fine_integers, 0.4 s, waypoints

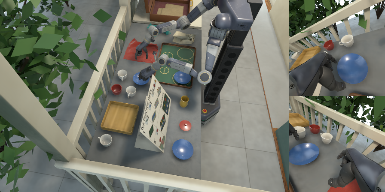R 598 149 78, -13 34 -93, 94 34 0, 49, tips 15 3 124, 15 90 125, 7 44 74, -10 40 66, -21 39 60. L 533 354 77, 7 -13 -99, -90 -44 -1, 49, tips 15 -3 124, 15 -90 126, 6 -44 74, -10 -40 66, -22 -39 59. Base. Camera 371 1348 1270, 10 -56 -82, -99 -17 0
59757,14851,7828,-16160,-23063,-3045,4908,1508,294,12417,1509,9047,12530,651,4357,7450,-991,4045,6599,-2149,3896,5953,53283,35378,7738,25984,-16179,2057,4897,1493,-316,12446,1510,-9029,12591,616,-4397,7392,-980,-3999,6608,-2162,-3894,5926,0,0,0

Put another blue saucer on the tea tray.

61024,18149,7529,-15797,-22646,-3528,4906,1503,296,12417,1514,9087,12525,568,4303,7413,-992,4049,6615,-2130,3916,5967,53531,38517,7518,26419,-15163,2297,4935,1489,-268,12442,1514,-9049,12590,614,-4393,7342,-986,-4042,6560,-2098,-3891,5909,-20,7,0
